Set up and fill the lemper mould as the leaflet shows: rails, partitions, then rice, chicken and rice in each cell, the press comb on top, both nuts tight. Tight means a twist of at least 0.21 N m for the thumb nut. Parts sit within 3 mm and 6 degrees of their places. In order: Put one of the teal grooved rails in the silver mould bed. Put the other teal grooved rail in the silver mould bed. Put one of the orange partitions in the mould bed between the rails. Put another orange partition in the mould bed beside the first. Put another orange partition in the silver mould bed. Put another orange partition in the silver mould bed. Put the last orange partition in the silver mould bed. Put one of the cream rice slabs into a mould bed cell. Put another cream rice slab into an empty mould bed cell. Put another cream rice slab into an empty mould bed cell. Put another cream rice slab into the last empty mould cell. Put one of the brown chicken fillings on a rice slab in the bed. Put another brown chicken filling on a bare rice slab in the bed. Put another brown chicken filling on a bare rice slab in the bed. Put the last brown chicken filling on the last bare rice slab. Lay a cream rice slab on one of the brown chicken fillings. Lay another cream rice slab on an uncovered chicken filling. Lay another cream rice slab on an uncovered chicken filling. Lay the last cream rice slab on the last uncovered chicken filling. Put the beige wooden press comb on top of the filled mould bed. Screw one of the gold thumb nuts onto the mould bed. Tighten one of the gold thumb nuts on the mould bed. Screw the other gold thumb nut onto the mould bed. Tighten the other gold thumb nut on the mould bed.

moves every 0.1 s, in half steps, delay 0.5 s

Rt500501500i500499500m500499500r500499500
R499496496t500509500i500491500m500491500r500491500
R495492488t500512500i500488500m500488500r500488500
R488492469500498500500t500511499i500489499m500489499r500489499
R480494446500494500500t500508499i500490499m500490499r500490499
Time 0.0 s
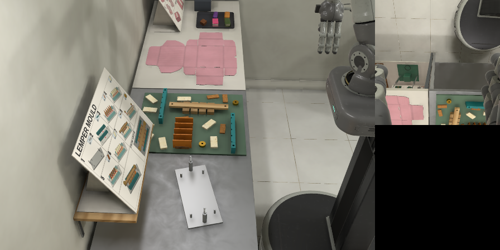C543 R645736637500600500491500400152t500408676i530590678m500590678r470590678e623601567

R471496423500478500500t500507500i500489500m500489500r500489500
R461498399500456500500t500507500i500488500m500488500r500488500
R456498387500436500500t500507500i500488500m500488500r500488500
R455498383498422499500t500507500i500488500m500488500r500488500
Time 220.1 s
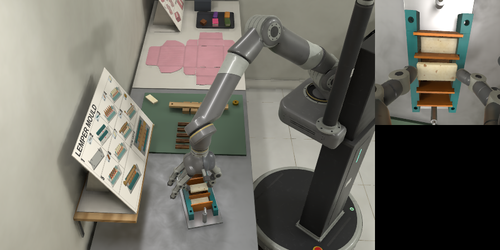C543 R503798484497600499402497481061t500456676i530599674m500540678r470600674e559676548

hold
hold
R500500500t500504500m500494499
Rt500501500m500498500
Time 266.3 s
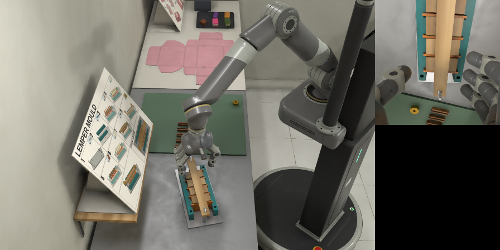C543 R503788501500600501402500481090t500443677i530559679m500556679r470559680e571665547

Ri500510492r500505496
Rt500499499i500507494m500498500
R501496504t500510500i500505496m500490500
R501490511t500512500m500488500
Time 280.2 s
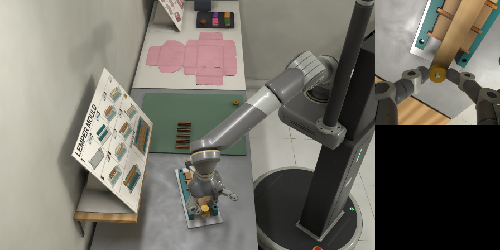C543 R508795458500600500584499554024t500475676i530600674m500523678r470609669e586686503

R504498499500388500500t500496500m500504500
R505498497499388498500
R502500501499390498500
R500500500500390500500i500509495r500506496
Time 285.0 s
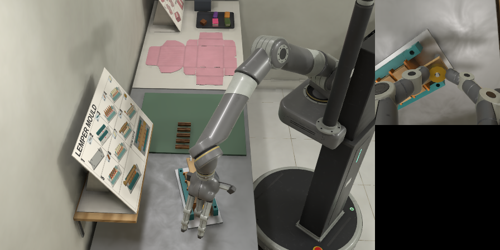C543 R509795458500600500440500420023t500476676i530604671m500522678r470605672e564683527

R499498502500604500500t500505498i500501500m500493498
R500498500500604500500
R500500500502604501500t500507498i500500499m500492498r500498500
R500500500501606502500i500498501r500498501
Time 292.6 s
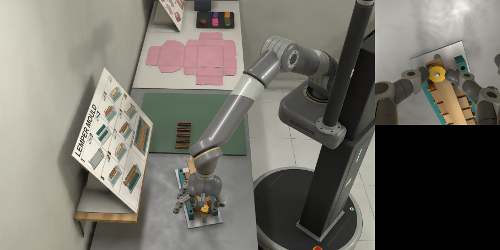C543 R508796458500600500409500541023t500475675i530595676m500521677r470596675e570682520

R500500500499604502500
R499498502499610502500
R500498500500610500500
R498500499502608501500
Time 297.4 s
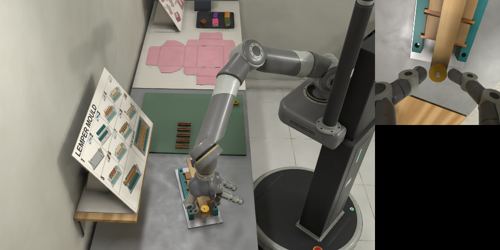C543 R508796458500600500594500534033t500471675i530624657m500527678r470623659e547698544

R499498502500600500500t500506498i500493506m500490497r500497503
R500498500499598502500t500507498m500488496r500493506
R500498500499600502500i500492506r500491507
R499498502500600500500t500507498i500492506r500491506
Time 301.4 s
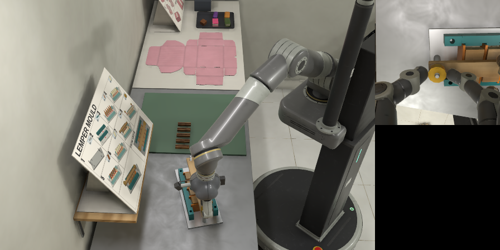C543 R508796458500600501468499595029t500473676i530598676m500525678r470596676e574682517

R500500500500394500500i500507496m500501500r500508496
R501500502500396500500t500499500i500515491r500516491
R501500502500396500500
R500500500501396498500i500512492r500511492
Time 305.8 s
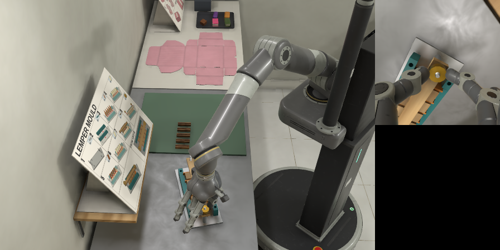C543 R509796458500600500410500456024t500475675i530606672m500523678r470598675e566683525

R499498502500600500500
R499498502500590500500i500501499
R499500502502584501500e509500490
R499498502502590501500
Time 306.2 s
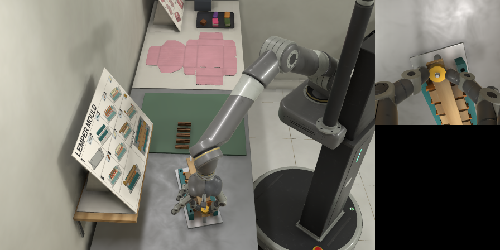C543 R509796457500600500406500535024t500475675i530603673m500522678r470595676e570682521

R499498502500600500500i500498501
R502500501499606502500
R500498500501608502500
R500498500502580501500
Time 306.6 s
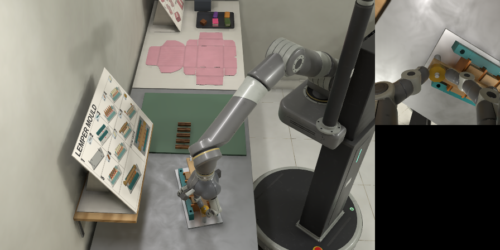C543 R508796458500600500453500588024t500475676i530603673m500522678r470595676e573682517

R500498500500536500500i500498501
hold
hold
R499500502500452500500t500505499m500493498
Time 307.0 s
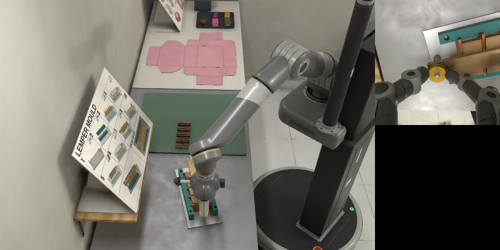C543 R508796458500600500537500593024t500475676i530601674m500522678r470595676e577682513

R499498502500406500500t500501500i500501500m500498500
R499498502500390500500t500499500m500501500
R502500501500388500500t500498500m500503500
R502500501500392500500t500497500m500504500
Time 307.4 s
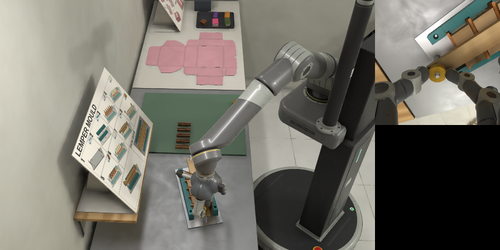C543 R508796458500600500541500591024t500475675i530600674m500522678r470595676e578682512

R502500501500394500500
R502500501501394498500t500499499
R500500500501396498500i500505497r500507497
R500500500500396500500i500514491m500501500r500516491
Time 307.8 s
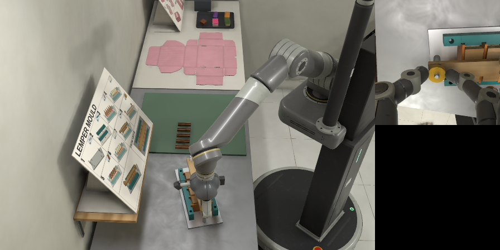C543 R508796458500600500469500595027t500473676i530601674m500524678r470595676e574682516

R502498501498396499500i500513491r500517491
R502498501499396498500r500516490
R499500502501396498500t500500501i500505496r500513491
R500500500500394500500i500507495r500511491
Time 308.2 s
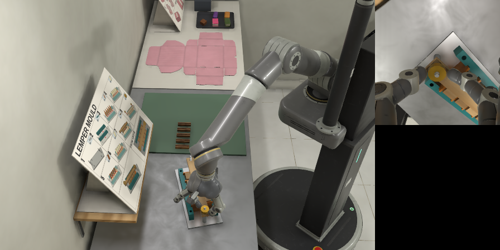C543 R508796458500600500410500543032t500471676i530602674m500526678r470596676e569682521

R500500500500396500500i500515488r500508493
R500500500500396500500i500512490r500505495
R500500500500394500500i500506495r500503498
R499500502500396500500i500502498r500502499
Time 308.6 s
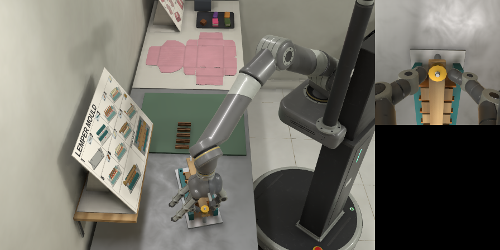C543 R508796458500600500406500465033t500471675i530611668m500527678r470615664e565683526

R502500501500398500500i500501499
R502500501500400500500
R500500500500400500500i500503497
R500500500500400500500
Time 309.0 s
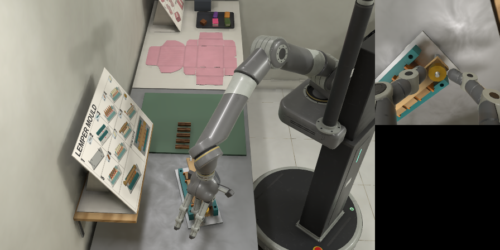C543 R508796458500600500461500408033t500471676i530624658m500527678r470624657e561685530

R500500500500402500500
R500500500500402500500
R500500500500400500500
R500500500500400500500e477522520
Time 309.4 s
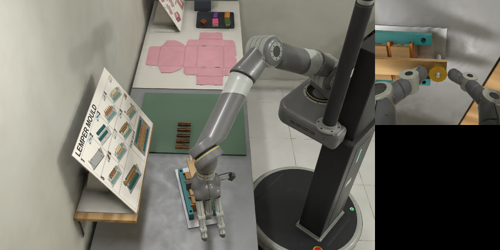C543 R509796458500600500538500407033t500471676i530623659m500527678r470625657e558686533

R502500501500400500500e463538535
R500500500500398500500e454556545
R498498499500420500500e463550535
R498498499500464500500
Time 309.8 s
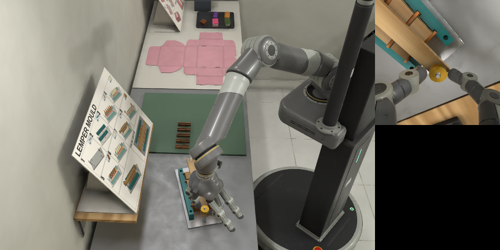C543 R508796458500600500591500460033t500471676i530623659m500527678r470625657e555689536

R502500501500492500500
hold
hold
R500500500500546500500t500505500i500502498m500495500e518476482
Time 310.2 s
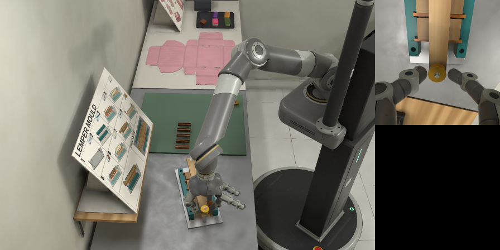C543 R508796458500600500595500530033t500471676i530623659m500527678r470625657e547698544

R502500501500590500500e536452463
R502496499502604501500t500501500m500499500e550444450
R500496500500602500500t500504499i500501499m500495499r500499501e544456457
R498498499500600500500t500507498i500498501m500491497r500495504
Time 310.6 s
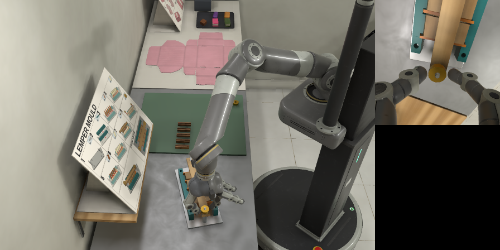C543 R508796458500600500594500533033t500471676i530623659m500527678r470625657e547699545

R499500502500600500500t500510497i500494505m500487496r500491508
R499500502500600500500i500492506
R499498502500600500500i500494505r500492506
R499498502500600500500t500507498i500495503m500489497r500492506
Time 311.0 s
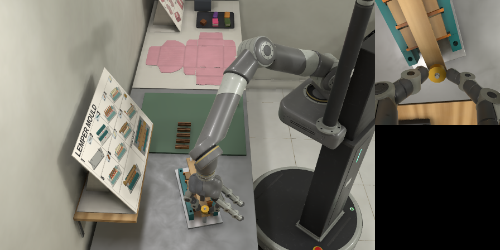C543 R509796457500600500592500462028t500473676i530622660m500524678r470625657e556689536

R499498502502600501500t500506498i500498501m500490497r500492506
R500498500502600501500i500498501r500492505
R500500500499600502500i500494503m500490497r500496503
R499500502499602502500t500505498m500491497
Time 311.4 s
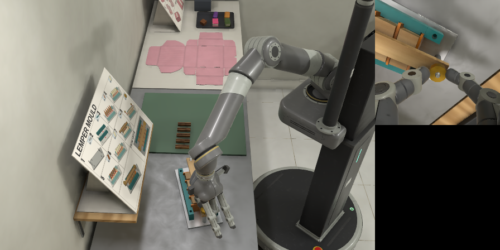C543 R508796458500600500540500408023t500476676i530611668m500523678r470616665e559686532

R500500500500604500500i500494503m500492497r500498501
R500500500500580500500i500495503r500501499
R502500501500538500500i500495503
Rt500508498i500495502m500490497
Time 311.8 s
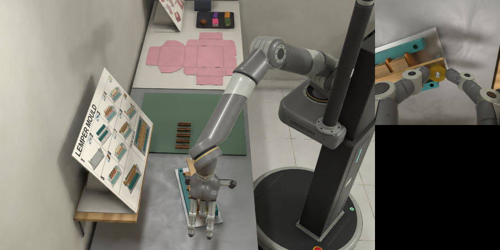C543 R508796458500600500464500407023t500476676i530607670m500522678r470606671e562684529

Rt500507498i500497501
Rt500508498i500498501m500489497
Ri500498501r500505497
hold
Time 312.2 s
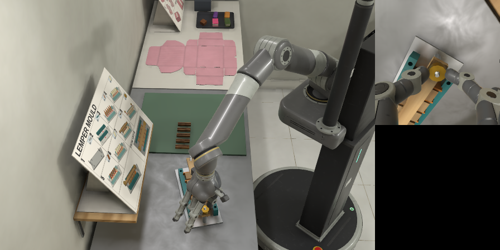C543 R508796458500600500419500441024t500475676i530599675m500522678r470603673e565683526

Rt500507498
Rm500490497
Rt500506498i500499500m500491497
hold
Rt500505498
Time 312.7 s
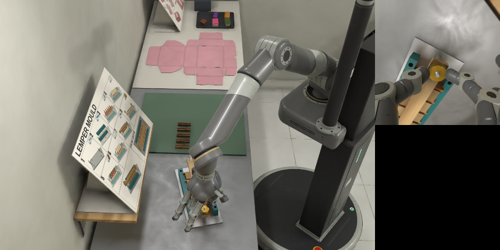C543 R508796458500600500420500440023t500476676i530596676m500522678r470607671e565683526

R502500499500506500500i500501500m500492497
R502502499500536500500
R502504499500564500500t500506498m500491497
R500502500500548500500t500507498m500488497
R500502500500518500500i500499500m500488496
hold
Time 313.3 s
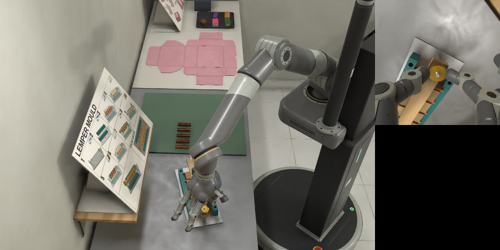C543 R508796458500600500419500441023t500476676i530595676m500522678r470608670e565683526

Rt500508498
Rt500510497i500502499m500484495r500501499
Rt500518493i500505498m500472489r500503498
Rt500526489i500504498m500462481r500502498
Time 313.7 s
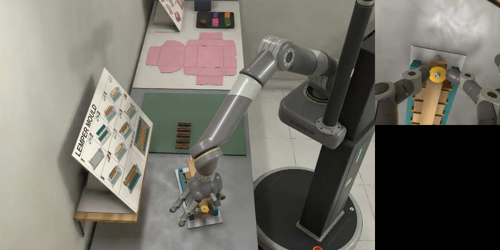C543 R509796458500600500405500469024t500476676i530595676m500523678r470608670e567683524

Ri500501500r500502498
Ri500498501m500463482
Ri500497501r500495503
R500500500500504500500t500524490m500464483r500492505
R500500500500516500500
R500502500500530500500
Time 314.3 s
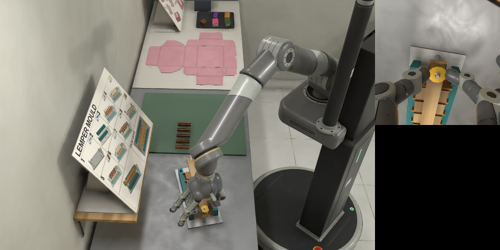C543 R509796457500600500405500469022t500476675i530598675m500522677r470609670e567683524

R500502500500536500500
R500500500500538500500
R500500500500538500500
R500502500500536500500
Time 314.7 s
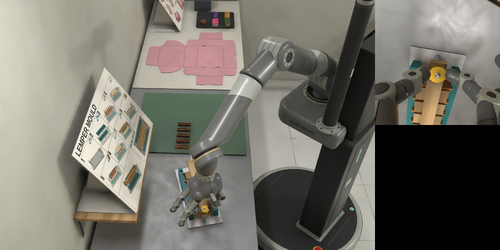C543 R509796458500600500404500471022t500477675i530595676m500522677r470603673e567683524

R500502500500532500500
R500500500500526500500
R500500500500516500500
hold
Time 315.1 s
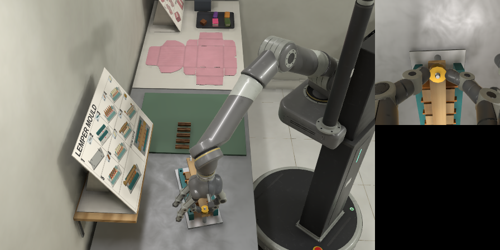C543 R509796457500600500400500500022t500477675i530595676m500522677r470601674e568682522

hold
Rt500518493m500472488
Rt500506498m500490497
Rt500499500m500501500
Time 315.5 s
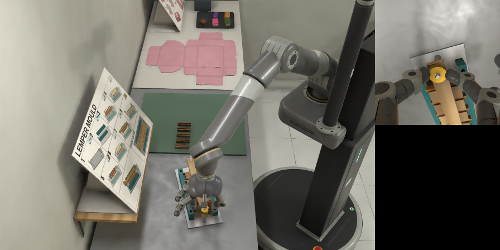C543 R509796457500600500401500517023t500476675i530595676m500522677r470601674e569682521

Rt500498500m500502500
Rt500497500m500503500
Rt500496500m500503500
hold
Rt500497500i500505498r500504497
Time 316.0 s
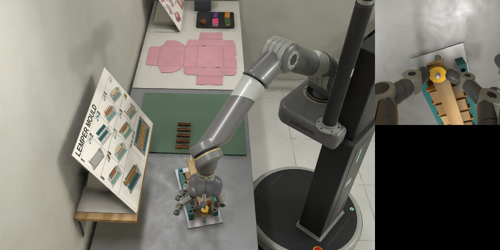C543 R509796457500600500402500518025t500475676i530595676m500523678r470601674e569682521

Ri500517491m500501500r500513492
Ri500520489m500501500r500518488
Rt500499500i500519488r500515490
Ri500514489r500509492
Ri500509492r500507494
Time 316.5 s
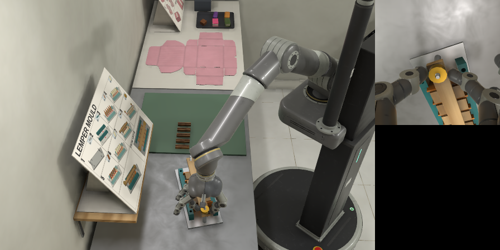C543 R509796457500600500402500519033t500471676i530595676m500527678r470601674e569682521

Rt500498500i500506495m500502500
Ri500504497r500503497
R502498501t500498500m500502500r500505496
R502496501r500505496
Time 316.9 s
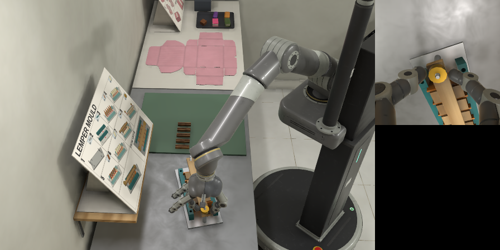C543 R509796457500600500402500519035t500470676i530616664m500528678r470618663e569682521

R500492500r500503497
R500490500r500504496
R499486502r500502498
R499480502
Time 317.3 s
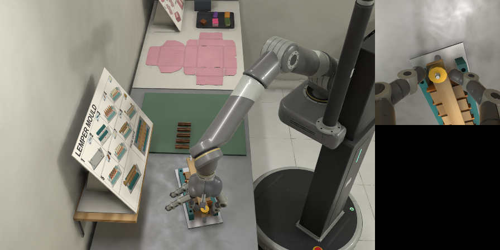C543 R509796457500600500402500519038t500468676i530625657m500530678r470619662e569682521

R503478505
R508484529
R515490561500496500500
R523494592500486500500
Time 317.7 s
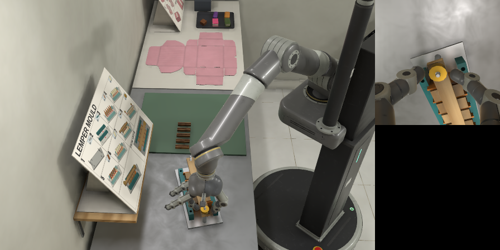C543 R509795457500600500402500519040t500467676i530625657m500530678r470623658e570681522

R528496610501476498500
R532498620501468498500
R531498622501462498500
R530496624502458499500
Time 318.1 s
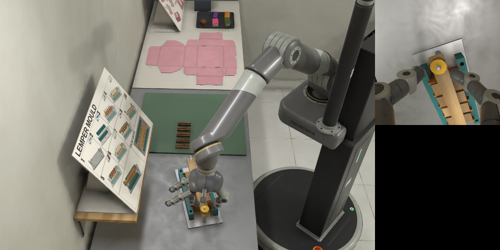C543 R510791462500600500402500518040t500467676i530625657m500530678r470625657e572675526

R531498622502454499500
R533500622501452498500
R532498624501450498500
R531498622501446498500
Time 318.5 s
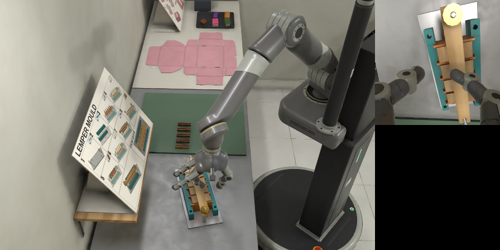C543 R516790486500600499400500498040t500467676i530625657m500530678r470625657e577662542

R531500622502444499500
R531500622502444499500
R531500622501444498500
R531500622501444498500
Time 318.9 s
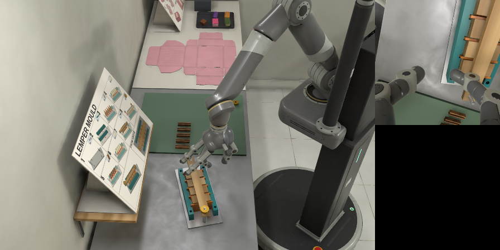C543 R523790513499600499407499463040t500467676i530625657m500530678r470625657e584653558

R529500623502444501500
R531502622502444501500
R531504622501446498500
R531506622501448498500
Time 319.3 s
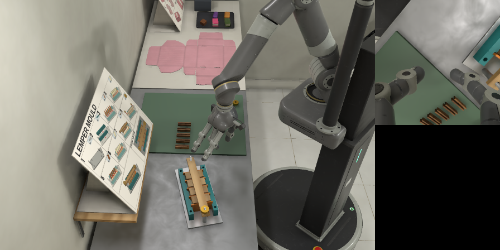C543 R530790540499600500432499427040t500467676i530625657m500530678r470625657e592648571

R531508622502450499500
R531510622502452501500
R532514620502456501500
R529518621502462499500
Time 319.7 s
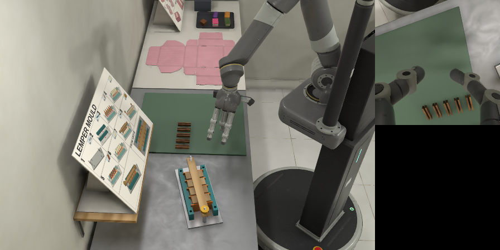C543 R538790570499600499473499404040t500467676i530625657m500530678r470625657e600645581

R528522617502466499500
R525526601502474501500
R520526581502484501500
R512526551
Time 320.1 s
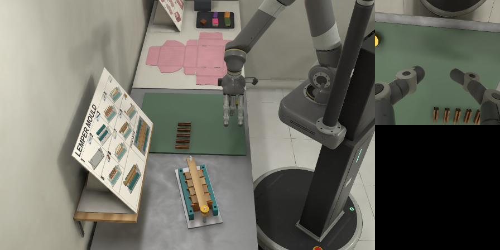C543 R544792594500600499506499400040t500467676i530625657m500530678r470625657e604645590

R506524529
R503514511
R501504502
hold
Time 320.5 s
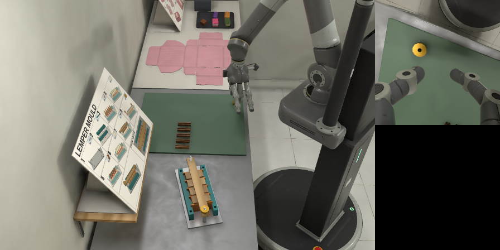C543 R550798617500600499528499404040t500467676i530625657m500530678r470625657e604648602

hold
hold
R500500500
R498500499
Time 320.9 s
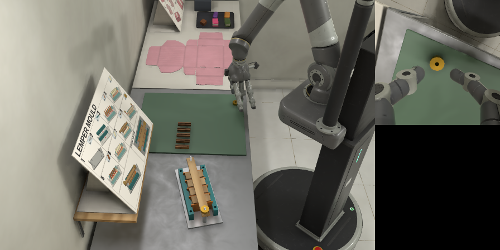C543 R552802623500600499530500405040t500467676i530625657m500530678r470625657e603650605

hold
hold
hold
R500514500
R499530502
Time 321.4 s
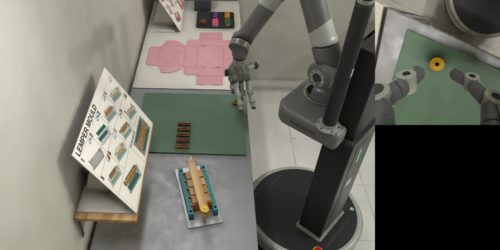C543 R552802623500600500530500404040t500467676i530625657m500530678r470625657e602650605

R499536502
R500534500
R501528498
R500520500
R502510501
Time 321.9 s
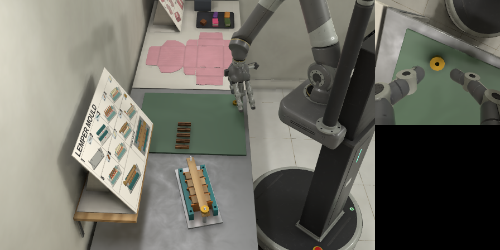C543 R551804623500600500529500404040t500467676i530625657m500530678r470625657e600651607

hold
hold
hold
Rt500504500m500496500
